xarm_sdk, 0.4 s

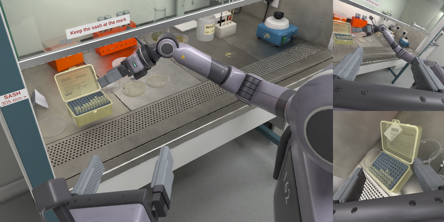R 623 -438 114, 84 23 -48, 8 -94 -32, 94. L 394 67 312, 5 -100 -7, -96 -7 28, 94. Camera 284 363 647, 15 -77 -62, -98 -19 -1
right.set_servo_cartesian([623.4, -438.1, 113.7, -146.2, -54.6, -23.9])
right.set_gripper_position(850)
left.set_servo_cartesian([394.2, 66.5, 312.0, 103.9, -73.1, -10.6])
left.set_gripper_position(850)

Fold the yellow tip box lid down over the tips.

right.set_servo_cartesian([627.8, -442.1, 116.0, -145.3, -54.7, -25.1])
left.set_servo_cartesian([394.1, 66.5, 312.0, 103.9, -73.1, -10.6])
